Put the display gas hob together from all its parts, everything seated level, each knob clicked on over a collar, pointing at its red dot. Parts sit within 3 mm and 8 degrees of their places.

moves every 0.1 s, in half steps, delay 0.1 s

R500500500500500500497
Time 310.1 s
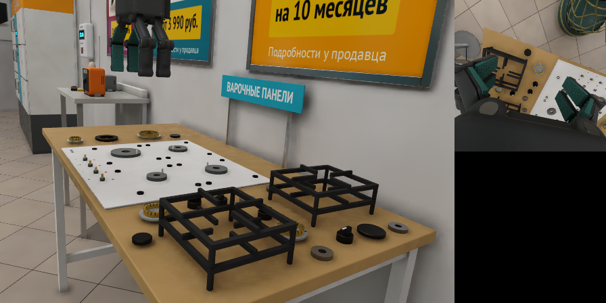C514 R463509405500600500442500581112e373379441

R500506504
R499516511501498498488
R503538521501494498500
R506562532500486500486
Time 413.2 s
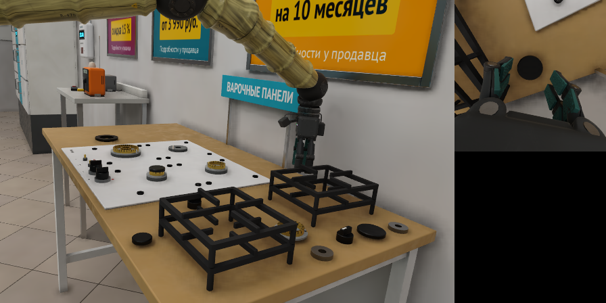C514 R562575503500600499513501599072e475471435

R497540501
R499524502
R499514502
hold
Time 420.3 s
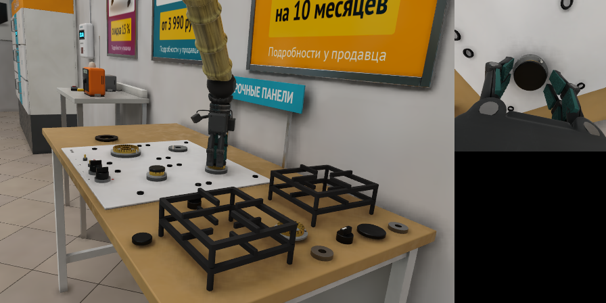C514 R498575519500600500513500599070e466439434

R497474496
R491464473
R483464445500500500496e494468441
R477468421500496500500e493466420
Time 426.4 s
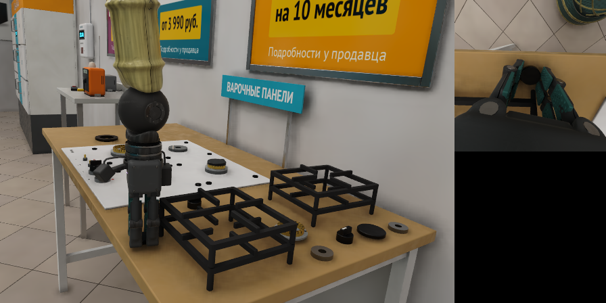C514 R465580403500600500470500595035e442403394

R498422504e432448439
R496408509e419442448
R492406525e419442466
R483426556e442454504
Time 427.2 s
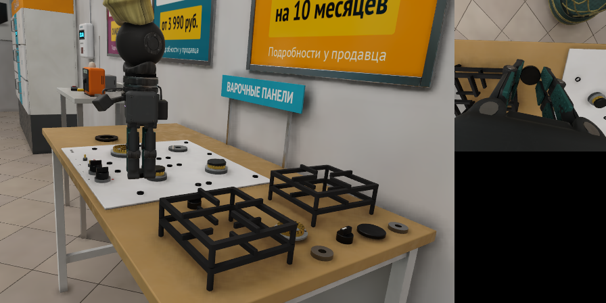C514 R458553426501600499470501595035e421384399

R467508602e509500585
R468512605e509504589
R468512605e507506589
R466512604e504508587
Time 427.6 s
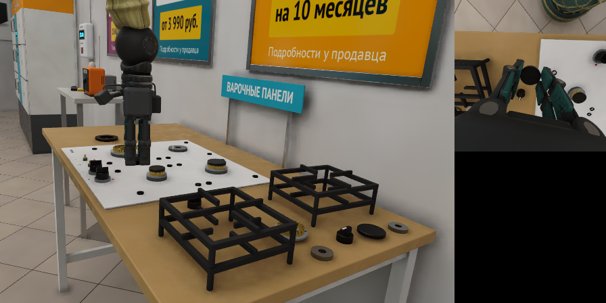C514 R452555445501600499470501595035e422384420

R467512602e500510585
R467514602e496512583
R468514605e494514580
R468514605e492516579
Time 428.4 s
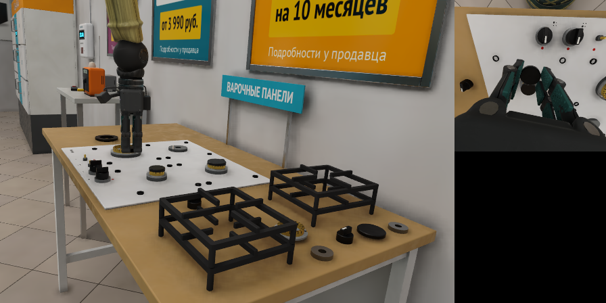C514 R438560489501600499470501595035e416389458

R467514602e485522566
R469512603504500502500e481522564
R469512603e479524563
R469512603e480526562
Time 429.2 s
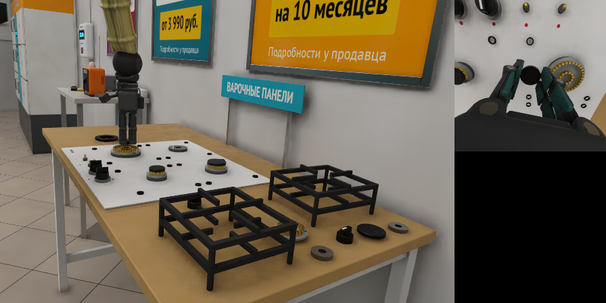C514 R423566537500600499470501595035e405400487

R477516573
R484512555
R487512538
R492510525
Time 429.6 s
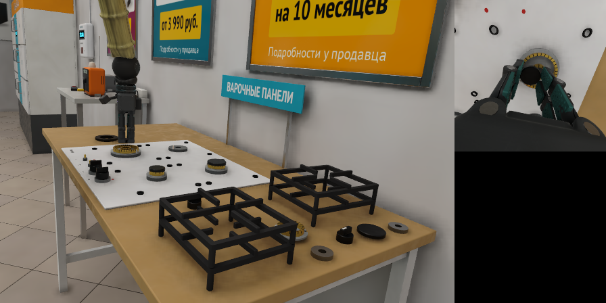C514 R419569549500600500470500595035e402406495

R495508515
R498506508
R500506504
hold
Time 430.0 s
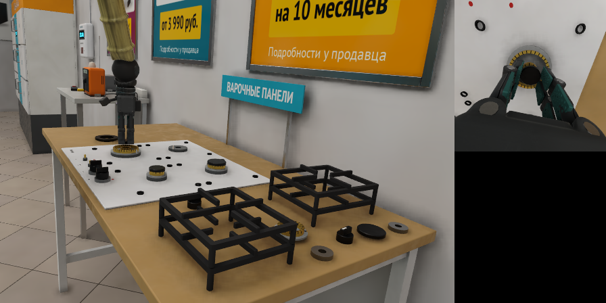C514 R418571552500600500470500595035e402408497

hold
hold
hold
hold
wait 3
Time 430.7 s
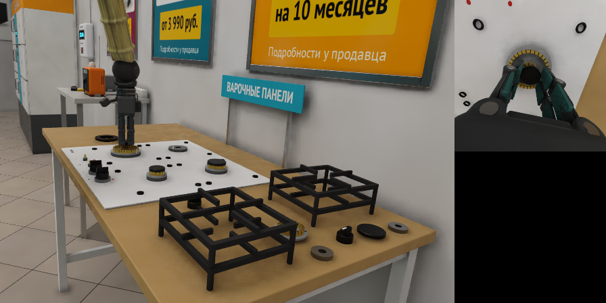C514 R418572552500600500470500595035e402408497

hold
R500500500
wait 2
R500500500
R501502498
R502504496
R502506496
R502508496
R501510498
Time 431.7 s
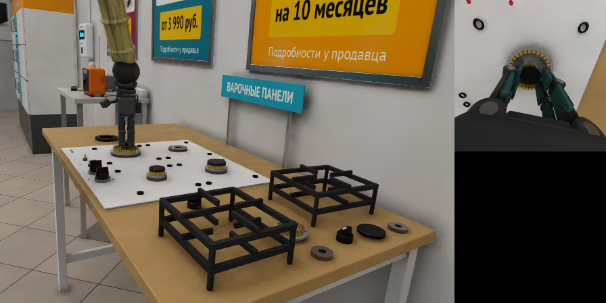C514 R419573551500600500470500595035e403409498

R500510500
R500508500
R498506499
R498504499
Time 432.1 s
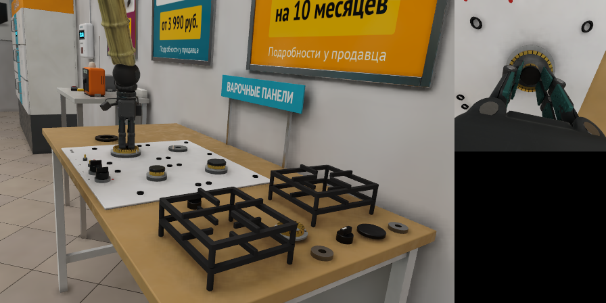C514 R419575551500600500470500595035e403410499

hold
hold
R500500500500500500512
hold
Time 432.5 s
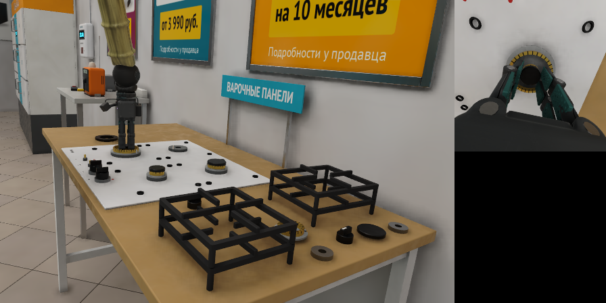C514 R419575551500600500470500595036e403410499

hold
hold
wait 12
R500486500
R496474503500500500506
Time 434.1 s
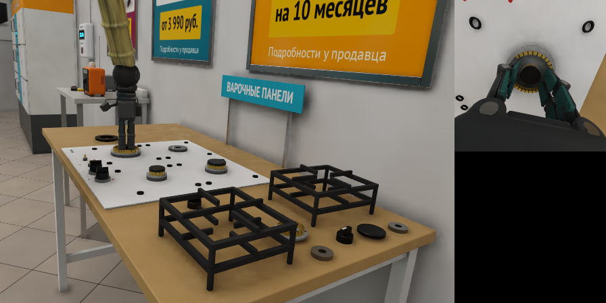C514 R419574551500600500470500595047e403409498

R483472525
R468476551500500500517
R454486573
R445498587500500500520e462522541
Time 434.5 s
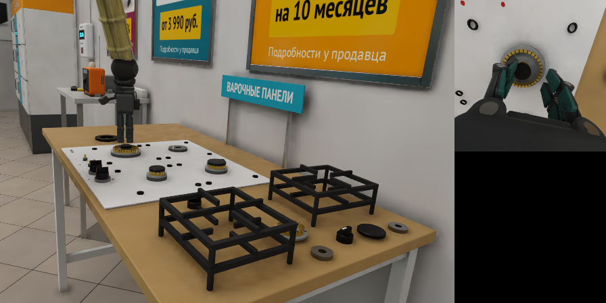C514 R414569559500600500470500595070e397408501

R442504589e467530544
R444504589500500500520e486534538
R442506589e510542530
R442508589502500501508e522550527
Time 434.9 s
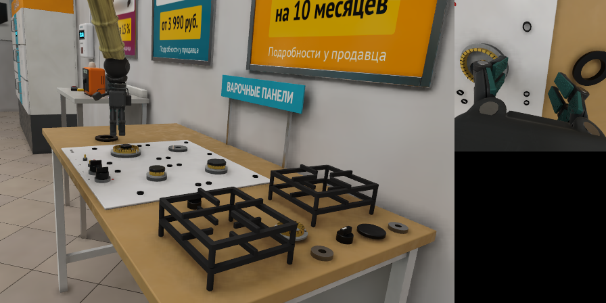C514 R401570579500600499470501595101e393416509

R444510589e526556529
R445510587e528562530
R451514576e527562527
R460516563e524560523
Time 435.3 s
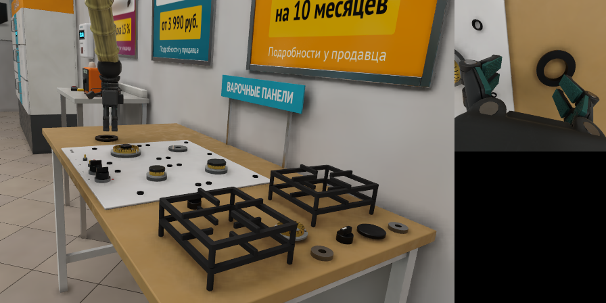C514 R389572598500600499470501596103e398429516

R475516541e519546516
R487514521e513530511
R494508508e506514505
Re502504501
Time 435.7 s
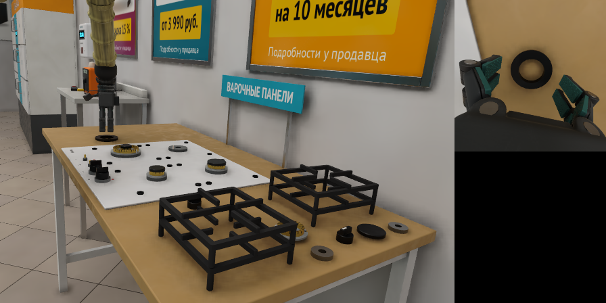C514 R384575606500600500470500596103e401437519

hold
hold
hold
R501508498e508508502
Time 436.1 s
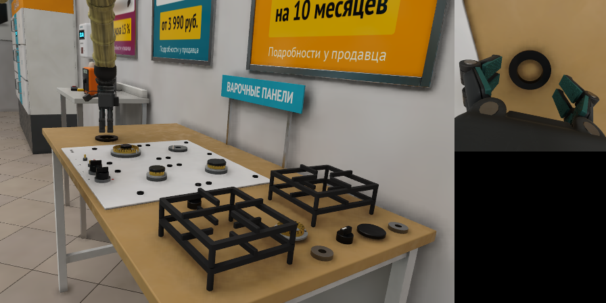C514 R384575606500600500470500595103e401437519

R501518498e516520504
R502530501e521530504
R502534501e515530505
R501526498e506520505
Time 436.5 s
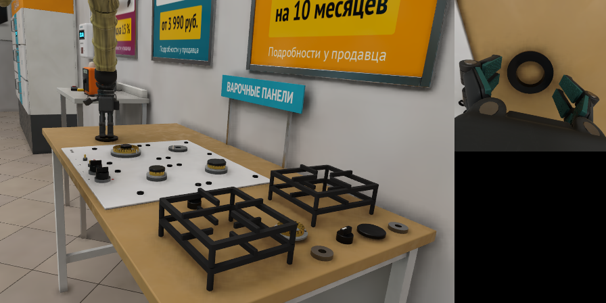C514 R384581606500600500470500595103e405442519

R499516497e500510504
Re499502502
hold
hold
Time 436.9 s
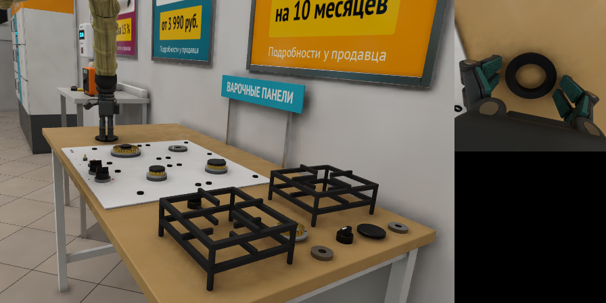C514 R384583606500600500470500596103e405443520

R500500500500500500460
R500500500500500500460
R500500500500500500460
R500500500498498499490
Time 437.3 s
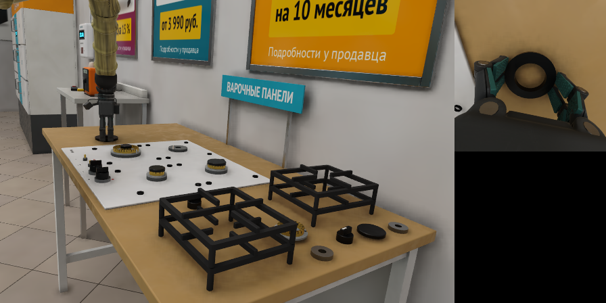C514 R384583606500600500470500596086e405443520

R500500500500498500490
R500500500500500500490
hold
hold
hold
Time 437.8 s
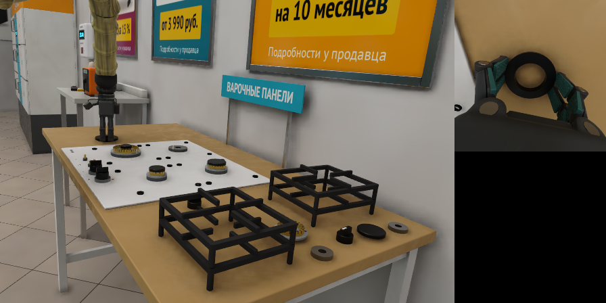C514 R385583606500600500470500595086e405443520

hold
R500488500
R501472498
R506450487e509464478
R516436472e518450464
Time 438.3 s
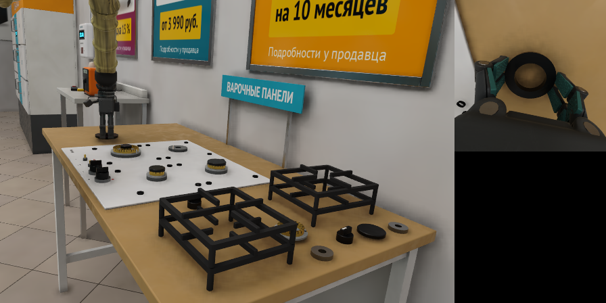C514 R385578605500600500470500595086e405439518

R534446445e531444451
R548466421e540444442
R556480411e544450439
R558484411e544456439
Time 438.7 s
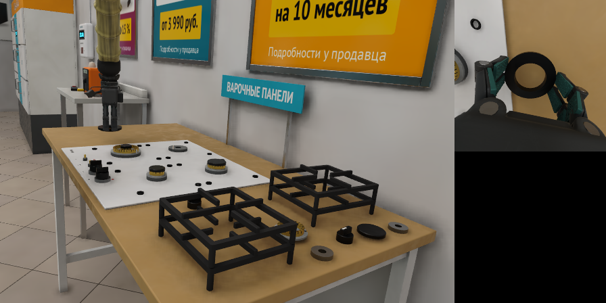C514 R395569590500600501470499595086e413427506

R557490408e542462438
R557492408e539464439
R556496410e537468440
R556498411e536474442
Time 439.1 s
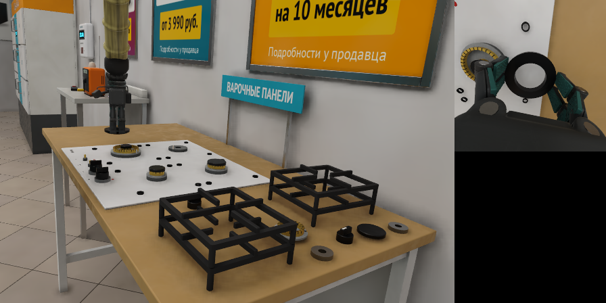C514 R409568567500600500470499595086e422418492

R549504420e530480448
R543508432e525486459
R531512451e520494474
R521514468e513500487
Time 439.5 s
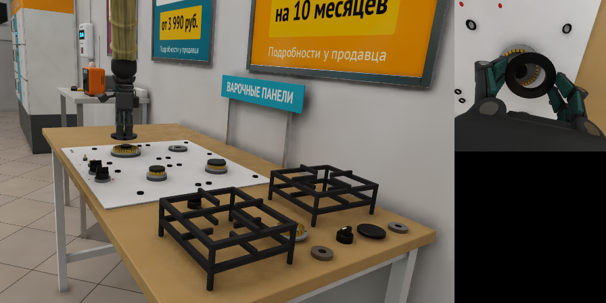C514 R417569554500600500470500595086e428415483

R513514479e506504496
R506512487e502506501
R502508496e500504504
R498506499e500504504
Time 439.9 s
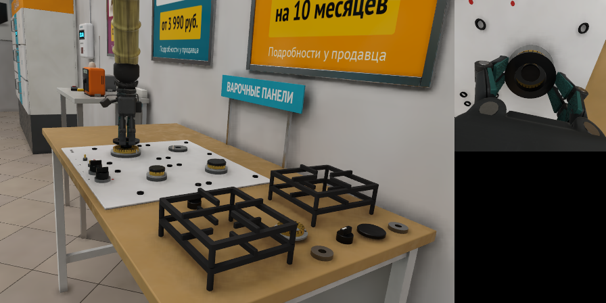C514 R419572551500600500470500595086e429416482

Re499502502
hold
R500498500
hold
hold
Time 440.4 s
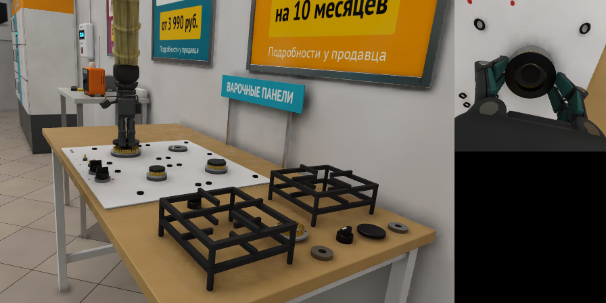C514 R419573551500600500470500595086e429417483

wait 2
R500500500
R497504501
R497506501
R497508501
R498508499
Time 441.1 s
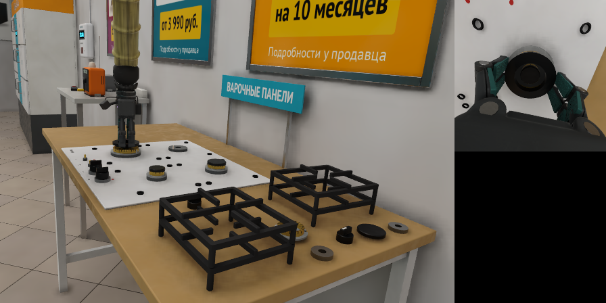C514 R418574552500600500470500595086e429418484

R500510500
R500508500
R500506500
R500504500
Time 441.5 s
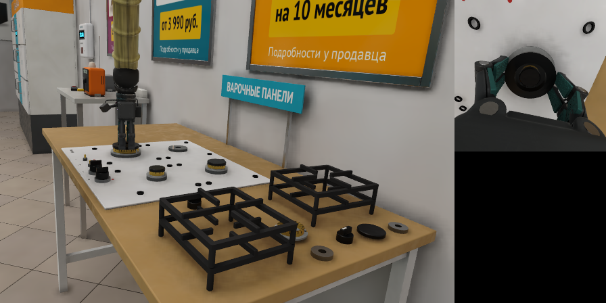C514 R418576552500600500470500595086e429419485

hold
hold
R498502499500500500514
R498500499
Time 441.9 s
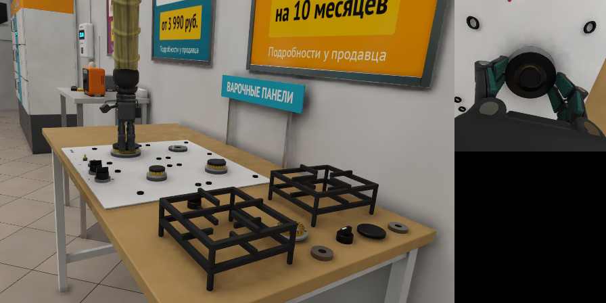C514 R418576551500600500470500595087e429419485

hold
hold
hold
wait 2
R500490500
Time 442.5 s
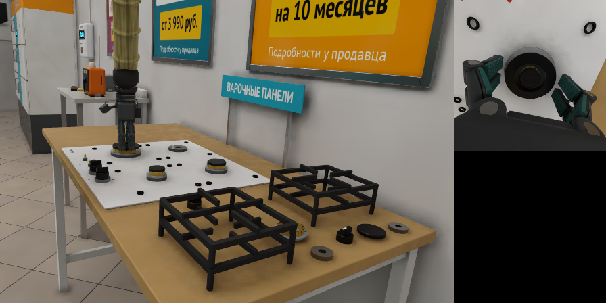C514 R418576551500600500470500595100e429419485

R500478500
R500460500e501478476
R500444500e502470465
R500426500e500462455
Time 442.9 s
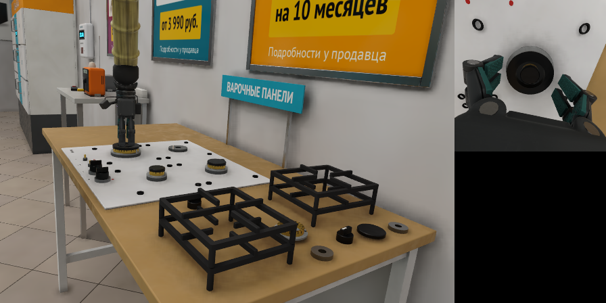C514 R418568551500600500470500595100e428414480

R498420499e500460451
R498428499e499466457
R497444501e499474466
R500462500e500484478
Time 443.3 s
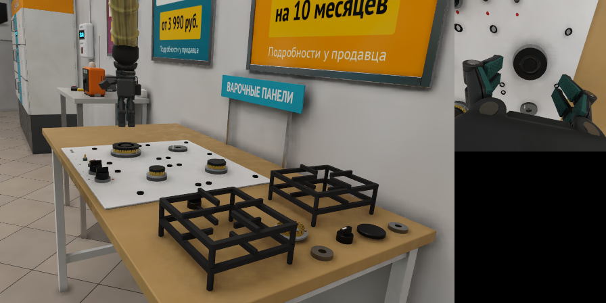C514 R418554551500600501470500595100e428406471

R500478500e500492487
R499490502e500498496
hold
R500500500
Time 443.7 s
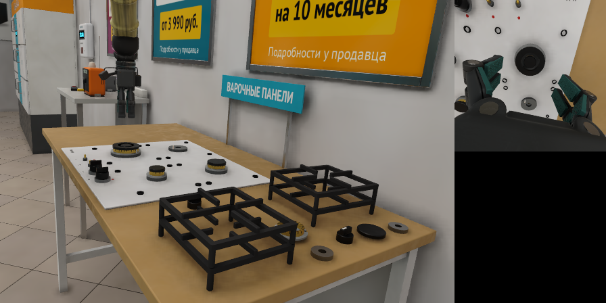C514 R418550551500600500470500595100e428405469

hold
B500500499
B500500494
B500500485
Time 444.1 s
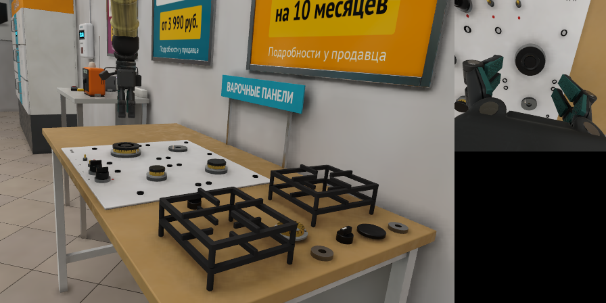C514 R419550551500600500470500596100e428405468

B500500474
R502498496 B500500464
B500500454
B500500445
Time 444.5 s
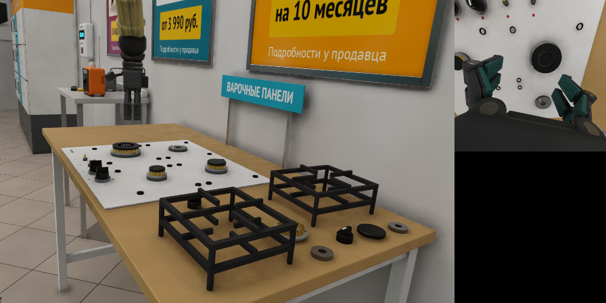C514 R430550537500600500481500598100e430405454

B500500438
R501500498500502500500 B500500433
B500500428
B500500424
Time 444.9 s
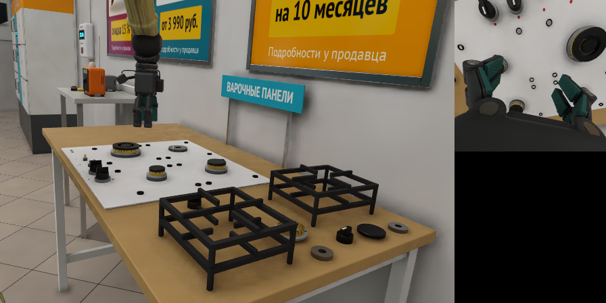C514 R449550503500600500505500600100e430405427

B500500422
B500500422
B500500423
B500500426
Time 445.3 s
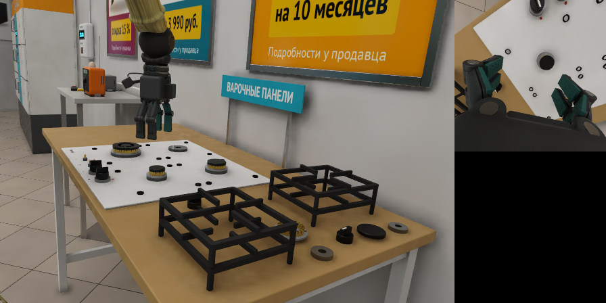C514 R458550470500600500526500597100e423405395

B500500431
B500500437
B500500443
B500500451
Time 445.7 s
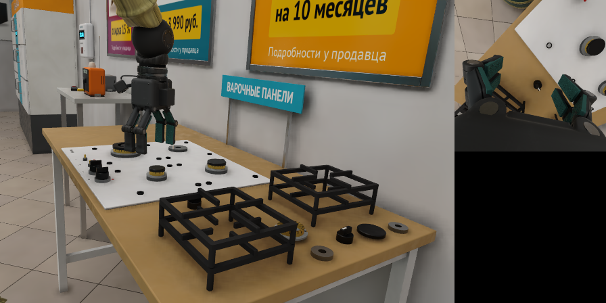C514 R461550438500600500544500590100e411405372

B500500461
R500500504 B500500471
R500500504 B500500482
B501500492
